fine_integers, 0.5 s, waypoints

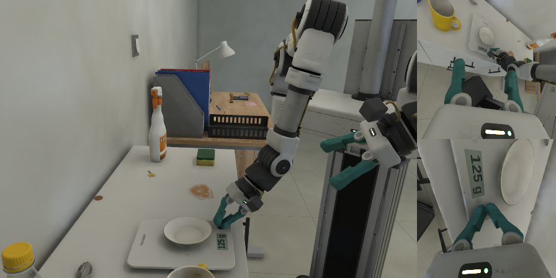R 436 -95 34, 57 -30 -76, 67 -36 65, 0. L 421 143 260, 32 -73 -61, -70 -62 37, 72. Camera 919 363 464, -65 -69 -32, -73 68 3
43575,-9509,3437,21418,12876,4709,0,42134,14281,25951,22218,-7752,7964,7200

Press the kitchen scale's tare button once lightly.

43586,-9534,5135,21423,12882,4699,11,42141,14258,25972,22226,-7757,7971,7200
